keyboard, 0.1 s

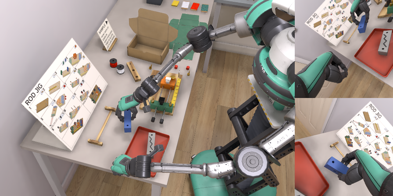R -82 1061 822, 0 100 1, -100 0 -4, 26, tips 15 25 124, 24 66 126, 7 66 126, -10 42 56, -22 41 51. L -71 1044 540, 0 100 0, 74 -1 -67, 0, tips 14 -39 123, 18 -50 125, 7 -44 68, -10 -42 60, -22 -40 55. Base. Camera 1157, 1 75 67, 100 -1 0

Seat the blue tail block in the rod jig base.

R> d5 r7 w2 q4 x15
